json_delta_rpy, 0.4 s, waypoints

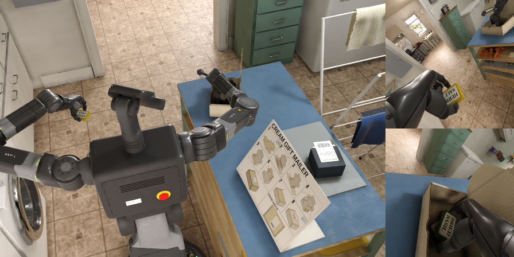R 591 -493 50, 0 0 -100, 64 -77 0, 61, tips 15 -5 124, 15 98 126, 6 43 70, -10 41 61, -22 40 55. L 440 197 248, 6 -9 -99, -86 49 -9, 24, tips 16 -21 124, 16 -75 125, 6 -45 63, -10 -43 56, -22 -42 51. Base. Camera -839 -16 1412, 67 -14 -73, -25 -97 -4

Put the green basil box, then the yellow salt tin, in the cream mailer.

{"right": {"position": {"x": -0.3, "y": -1.3, "z": 68.1}, "grip": 0.64, "thumb": {"thumb_x": 0.1, "thumb_y": -0.1, "thumb_z": 0.0}, "index": {"index_x": 0.1, "index_y": -0.1, "index_z": 0.0}, "middle": {"middle_x": 0.0, "middle_y": 0.2, "middle_z": 3.7}, "ring": {"ring_x": 0.0, "ring_y": -2.0, "ring_z": 3.0}, "little": {"little_x": 0.9, "little_y": -0.4, "little_z": 3.3}}, "left": {"position": {"x": -0.1, "y": -0.3, "z": 0.2}, "grip": 0.09, "thumb": {"thumb_x": 2.2, "thumb_y": -21.1, "thumb_z": -5.1}, "index": {"index_x": 2.1, "index_y": 21.7, "index_z": -5.2}, "middle": {"middle_x": 0.0, "middle_y": 0.5, "middle_z": 0.7}, "ring": {"ring_x": -0.3, "ring_y": 0.6, "ring_z": 0.2}, "little": {"little_x": 0.4, "little_y": 0.0, "little_z": -0.1}}, "base": {"forward": 0.1, "left": 0.0, "turn_left": 0.0}}
